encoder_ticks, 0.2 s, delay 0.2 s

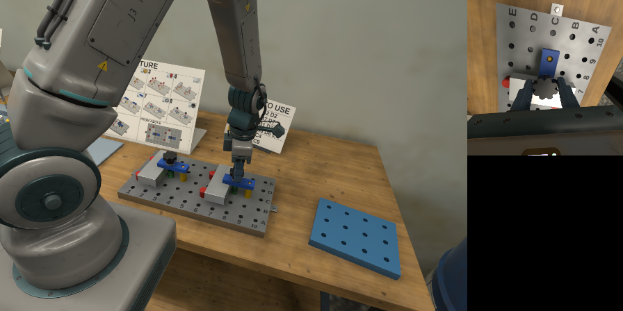R joints 36 30 8 126 -10 24 -125, 413 -195 106, 1 0 -100, -97 -26 -1, 40. Torso joints 591. Base. Camera -131 -283 552, 80 15 -58, 25 -96 9
2460,2390,2143,3480,1940,2323,623,40,591,0,0,2048

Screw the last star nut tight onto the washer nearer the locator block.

2382,2387,2052,3479,2049,2320,899,26,591,0,0,2048
